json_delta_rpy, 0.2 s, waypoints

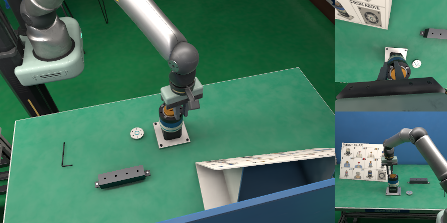R 438 -468 146, 0 0 -100, -99 -17 0, 17. Camera 291 -962 827, 13 60 -79, 97 -23 -2

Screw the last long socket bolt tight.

{"arm": {"position": {"x": 1.8, "y": 1.0, "z": 0.0}, "rotation": {"roll": 0.0, "pitch": 0.0, "yaw": 22.5}, "grip": 0.20}}
